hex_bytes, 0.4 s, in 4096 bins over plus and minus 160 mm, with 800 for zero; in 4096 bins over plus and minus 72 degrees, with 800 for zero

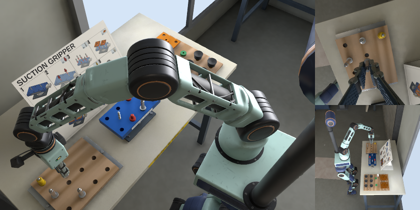R -304 869 353, -1 100 0, -78 -1 63, 12. Base. Camera 1794, 0 82 57, 100 0 0

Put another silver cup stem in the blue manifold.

4078935F6800800800FF7800800800
